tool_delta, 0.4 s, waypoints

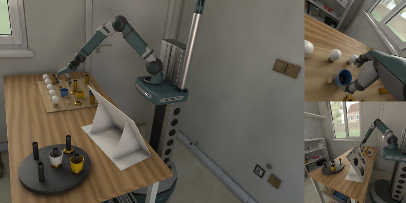R -531 689 1492, 0 100 0, -100 0 9, 71, tips 16 4 125, 21 89 126, 4 90 126. Base. Camera 796, 6 44 89, 99 -14 0

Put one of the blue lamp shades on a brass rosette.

R499500559499500500500t500500500i500501500m500500500 B500500500
